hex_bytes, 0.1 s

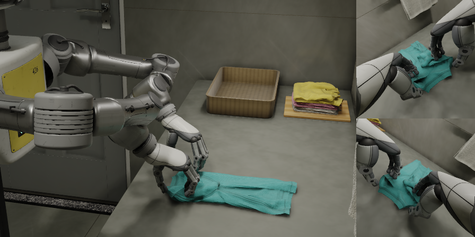R -6 693 1206, 7 98 17, 100 -7 -3, 42, tips 14 22 134, 25 80 135, 7 80 135, -12 80 131. L 18 693 1316, 0 98 -19, -92 7 38, 42, tips 14 -22 134, 25 -80 135, 7 -79 135, -11 -81 132. Base. Camera 726, 0 38 92, 100 0 0

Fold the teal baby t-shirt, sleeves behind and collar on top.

7F87FD8328008008009908008008008008008008008008008008008007F7805832800800800994800800800800800800800800800800800800800800800
